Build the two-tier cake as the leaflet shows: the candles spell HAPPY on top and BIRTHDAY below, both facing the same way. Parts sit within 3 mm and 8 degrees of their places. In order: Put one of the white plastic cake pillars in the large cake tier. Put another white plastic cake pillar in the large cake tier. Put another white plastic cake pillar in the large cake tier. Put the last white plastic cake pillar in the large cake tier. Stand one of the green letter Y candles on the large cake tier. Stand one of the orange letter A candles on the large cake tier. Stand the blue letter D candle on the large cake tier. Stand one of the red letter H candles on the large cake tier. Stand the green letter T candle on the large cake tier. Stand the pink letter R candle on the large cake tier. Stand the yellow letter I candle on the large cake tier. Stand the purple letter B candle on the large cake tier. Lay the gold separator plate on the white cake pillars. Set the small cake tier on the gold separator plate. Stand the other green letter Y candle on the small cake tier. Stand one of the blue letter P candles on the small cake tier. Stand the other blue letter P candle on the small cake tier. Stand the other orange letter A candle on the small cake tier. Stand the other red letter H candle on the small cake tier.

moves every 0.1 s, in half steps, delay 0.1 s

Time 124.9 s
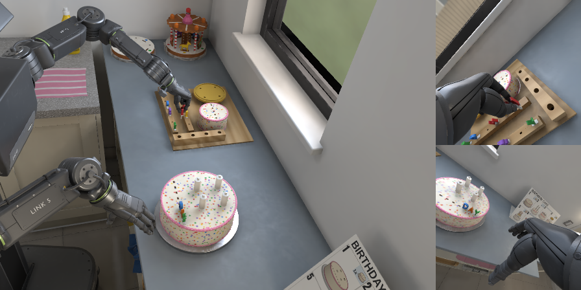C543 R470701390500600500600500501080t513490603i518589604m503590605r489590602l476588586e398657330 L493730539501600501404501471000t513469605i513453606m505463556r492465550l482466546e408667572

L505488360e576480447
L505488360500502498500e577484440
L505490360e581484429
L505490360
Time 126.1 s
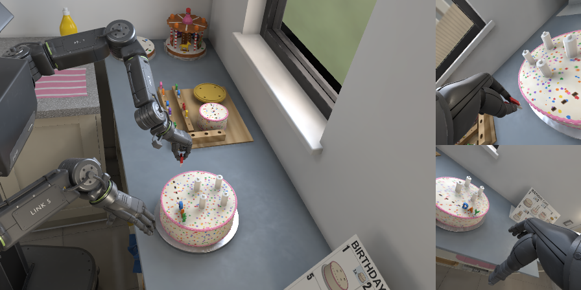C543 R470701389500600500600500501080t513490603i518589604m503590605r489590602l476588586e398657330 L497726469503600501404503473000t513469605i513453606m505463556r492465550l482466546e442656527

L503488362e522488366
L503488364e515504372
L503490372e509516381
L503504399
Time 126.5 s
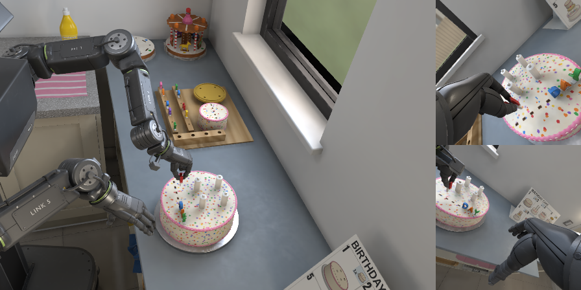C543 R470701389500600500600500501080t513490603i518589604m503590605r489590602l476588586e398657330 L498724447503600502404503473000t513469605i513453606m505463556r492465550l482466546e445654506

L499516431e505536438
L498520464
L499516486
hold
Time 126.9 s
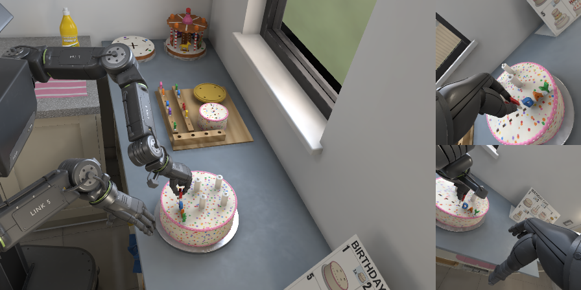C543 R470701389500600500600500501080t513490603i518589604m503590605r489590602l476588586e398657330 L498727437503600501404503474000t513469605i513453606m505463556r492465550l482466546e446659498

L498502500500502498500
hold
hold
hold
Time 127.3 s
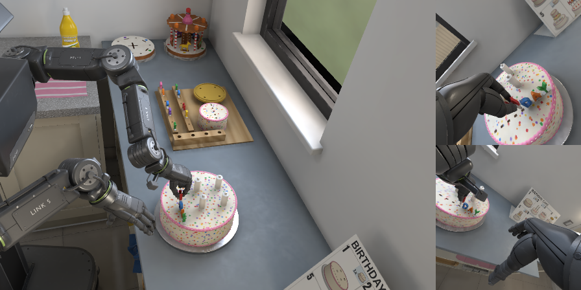C543 R470701389500600500600500501080t513490603i518589604m503590605r489590602l476588586e398657330 L498727437504600501403504474000t513469605i513453606m505463556r492465550l482466546e446659498

hold
hold
L497500503
L497500507
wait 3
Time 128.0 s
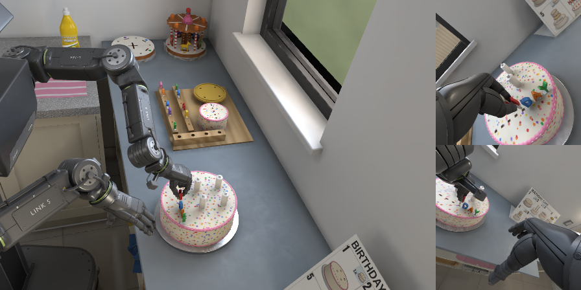C543 R470701389500600500600500501080t513490603i518589604m503590605r489590602l476588586e398657330 L498727438504600501403504474000t513469605i513453606m505463556r492465550l482466546e446659498

L497498503
hold
Lt502493498l500500499
hold
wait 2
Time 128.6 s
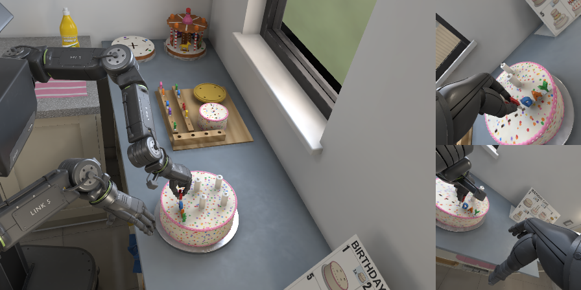C543 R470701389500600500600500501080t513490603i518589604m503590605r489590602l476588586e398657330 L498727438504600501403504474000t513469605i513453606m505463556r492465549l482466545e446659499

hold
hold
L497504503
L497510503498500500500
L497514503
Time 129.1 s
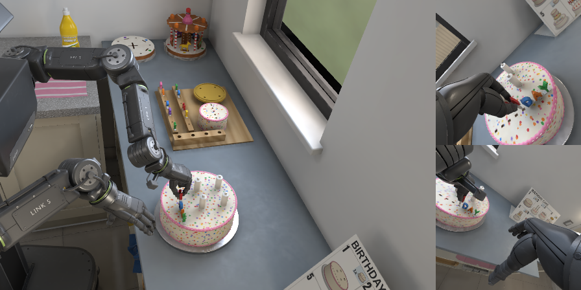C543 R470701389500600500600500501080t513490603i518589604m503590605r489590602l476588586e398657330 L498728438504600501403504474000t513469605i513453606m505463556r492465549l482466545e446660499

L497514505
L497510505
hold
hold
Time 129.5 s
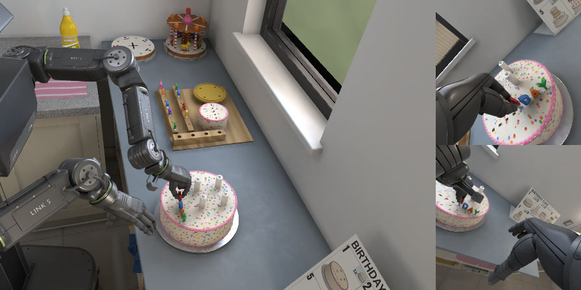C543 R470701389500600500600500501080t513490603i518589604m503590605r489590602l476588586e398657330 L498730438503600501403503474000t513469605i513453606m505463556r492465549l482466545e446661499

hold
L498506500
L498512500
L498518500
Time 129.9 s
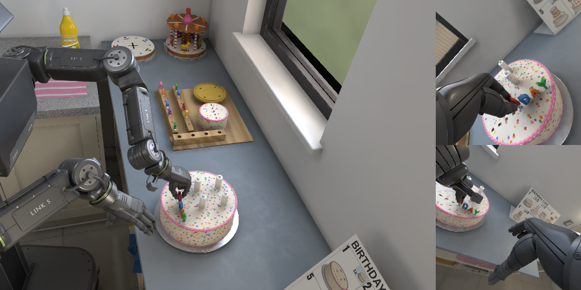C543 R470701389500600500600500501080t513490603i518589604m503590605r489590602l476588586e398657330 L498731438503600501403503474000t513469605i513453606m505463556r492465549l482466545e446662499

L498520502t500494498i501506498
L498516502t500498499i500502499
L498510502t500501500i500499500
Lt500501500
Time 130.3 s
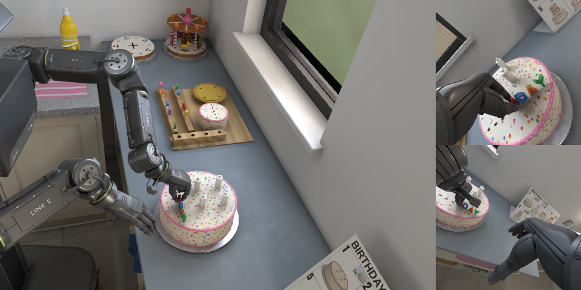C543 R470701389500600500600500501080t513490603i518589604m503590605r489590602l476588586e398657330 L498734438503600500403503474000t513470605i513453606m505463556r492465549l482466545e447664498

Lt501502500i500498500
Lt501502500i500497500
Lt500505500i499494500m500500501r500500501l500500501
Lt499506500i499493500m500501503r500501503
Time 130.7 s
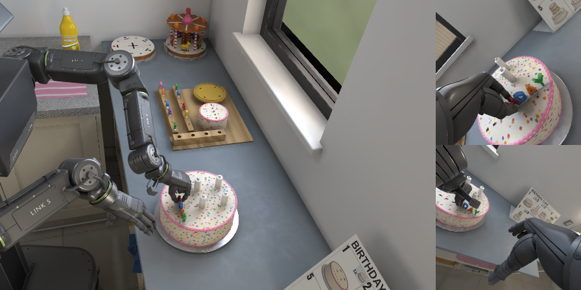C543 R470701389500600500600500501080t513490603i518589604m503590605r489590602l476588586e398657330 L498734438503600500403503474003t514472605i513450606m505462556r492465549l482466545e447664498

Lr500501504
Lm500501504r500501504l500500501
Lt500500499r499500503l500500501
Ll500500501
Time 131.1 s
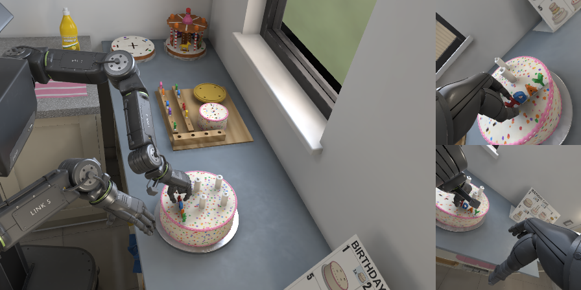C543 R470701389500600500600500501080t513490603i518589604m503590605r489590602l476588586e398657330 L498734438503600500403503474011t513477605i513444606m506464560r492466554l482466546e447664498

Lm500500502l500500501
L497490505r500500501l500500501
L495474507l500500501
L494464530l500500501
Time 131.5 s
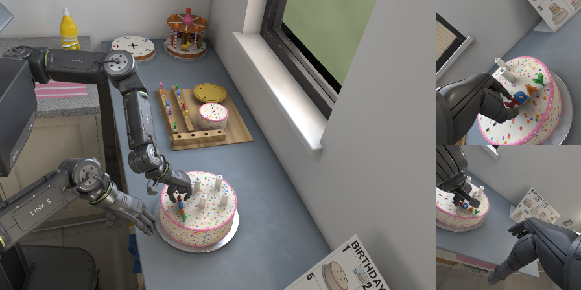C543 R470701389500600500600500501080t513490603i518589604m503590605r489590602l476588586e398657330 L498733438503600500403503474010t513477604i512444606m506464562r491466555l481466547e447663499

L491462563l500500501e497466560
L491474598l500500501e494466587
L488486623e488470607
L486498636l501501502e482480616
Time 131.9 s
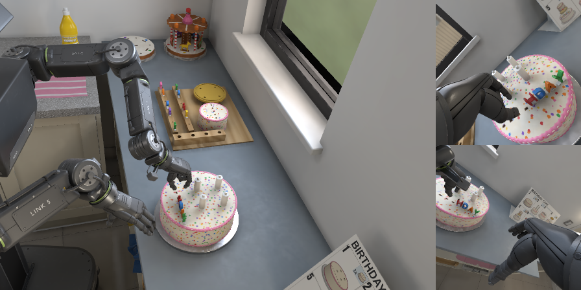C543 R470701389500600500600500502080t513490603i518589604m503590605r489590602l476588586e398657330 L497728451504600500403504475010t513477604i512444606m506464562r491466555l481466548e446657511

L485504640500498502500e475486620
L483506641e468490617
L483506641e461494615
L483508641500498502500e453498614
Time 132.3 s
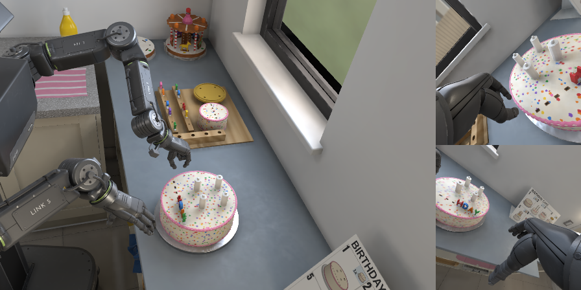C543 R470701389500600500600500502080t513490603i518589604m503590605r489590602l476588586e398657330 L495729474503600500404503474010t513477604i512444606m506464562r491466556l482467550e441655531

L486508642e446500610
L485508640
L485506640e433526609
L483506641500498502500
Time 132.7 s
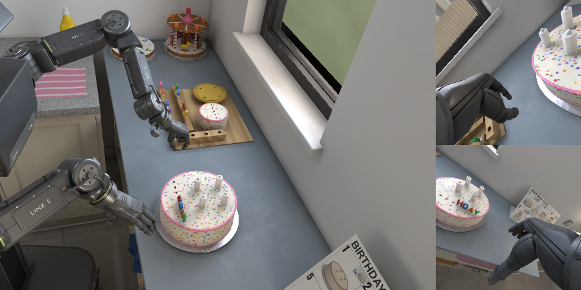C543 R470701390500600500600500502080t513490603i518589604m503590605r489590602l476588586e398658330 L493731497503600500404503473010t513477604i512444606m506464562r491466556l482467550e431656550

L483506641e421538599
L484508643e414540592
L486508642e413536580
L485508640
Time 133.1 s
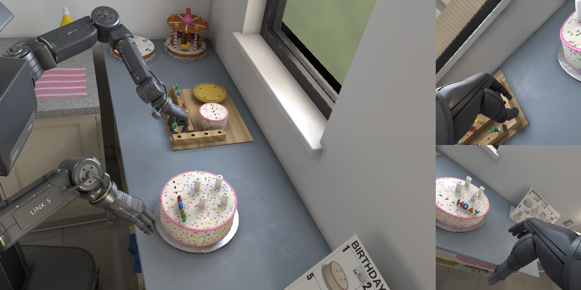C543 R470701390500600500600500502080t513490603i518589604m503590605r489590602l476588586e398657330 L491732520502600500404502473010t513477604i512444606m506464562r491466556l482467550e417663566

L485506640
L485506640500498500500
L485506640500498502500
L485506640
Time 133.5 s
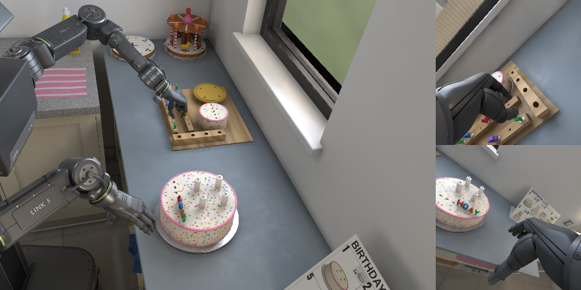C543 R470701390500600500600500502080t513490603i518589604m503590605r489590602l476588586e398658330 L489733543502600500404502472010t513477604i512444606m506464562r491466556l482467550e403667575

L485506640
L485506640
L485506640
L485506638500498500500
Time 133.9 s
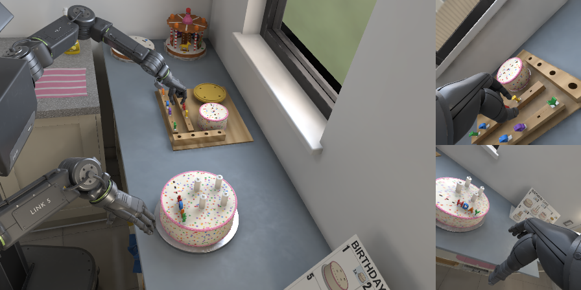C543 R470701390500600500600500501080t513490603i518589604m503590605r489590602l476588586e398658330 L487734567501600500404501472010t513477604i512444606m506464562r491466556l482467550e394670579

L485506638
L485506638
L483506641
L485504638
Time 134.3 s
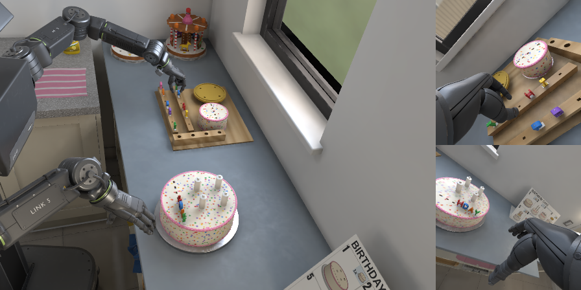C543 R470701390500600500600500501080t513490603i518589604m503590605r489590602l476588586e398658330 L485736590501600499404500471010t513477604i512444606m506464562r491466556l482467550e390672580

L486504634502500502500e523502491
L488508617e533502491
L490516588
L493520555
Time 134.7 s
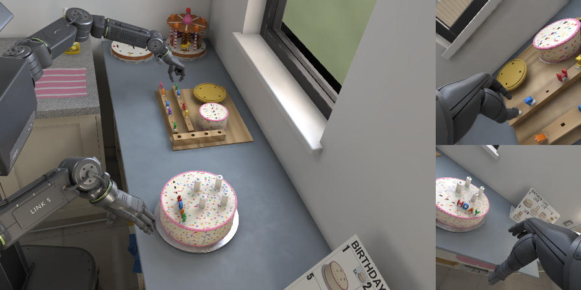C543 R470701390500600500600500501080t513490603i518589604m503590605r489590602l476588586e398657330 L483738610500600499404499471010t513477604i512444606m506464562r491466556l482467550e394673579

L496516528
L498510511
hold
hold
